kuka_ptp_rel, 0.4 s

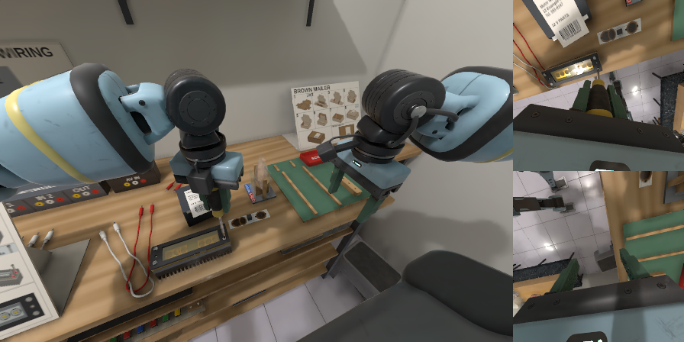R joints 134 71 -86 133 -71 101 -26, 350 -300 191, -1 0 -100, 100 0 -1, 75. L joints 128 7 -83 92 101 -97 -125, 439 -38 194, 0 0 -100, -51 -86 0, 29. Torso joints 407. Base. Head -21 39. Camera 193 -31 473, 72 -28 -63, -36 -93 0

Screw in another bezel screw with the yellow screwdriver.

R: PTP_REL {A1 0.10, A2 0.04, A3 0.09, A4 0.07, A5 0.10, A6 0.07, A7 0.06}
L: PTP_REL {A1 2.23, A2 0.28, A3 -0.81, A4 -0.25, A5 2.01, A6 0.75, A7 16.96}
L: GRIP(0.0)
